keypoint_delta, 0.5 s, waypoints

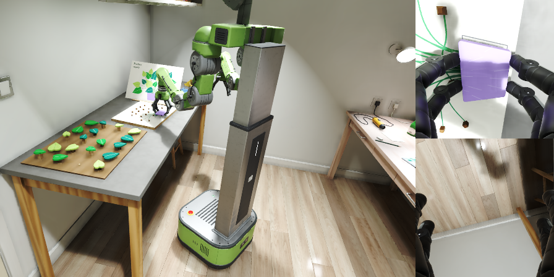R 153 579 1939, 0 100 0, -90 0 43, 126, tips 18 -74 147, 18 74 147, -18 74 147, -18 -74 147. L -244 665 1635, 0 100 0, 97 0 -26, 53, tips 18 34 146, 18 -35 147, -18 -34 146, -18 34 146. Base. Camera 714, 5 45 89, 100 -10 0

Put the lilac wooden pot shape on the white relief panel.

L500508500486499504515499496t500497499i500505499m500505499r500496499 B500500500
